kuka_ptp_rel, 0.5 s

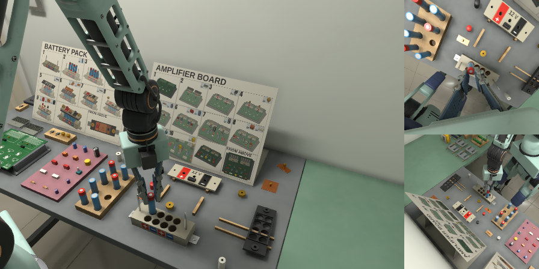R joints -6 23 11 132 -11 26 -39, 371 94 107, 0 -1 -100, 91 -43 1, 17. Torso joints 394. Base. Camera 81 -350 675, 58 55 -59, 70 -72 2

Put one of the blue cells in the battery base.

PTP_REL {A1 -0.75, A2 1.96, A3 -0.80, A4 0.03, A5 -0.82, A6 -2.00, A7 0.78}
GRIP(9.4)
